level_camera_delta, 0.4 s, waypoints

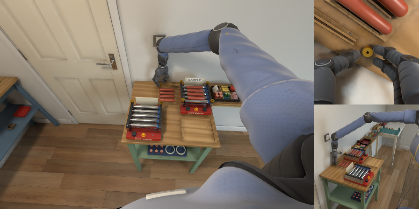R 29 833 912, -4 100 8, -88 0 -47, 27, tips 0 -26 176, 15 24 178, -15 24 178. Base. Head -19 51. Camera 869, 0 78 63, 100 0 0

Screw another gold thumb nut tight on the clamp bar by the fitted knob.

R500514500500500500501t500500500i500500499m500500500 B500500500
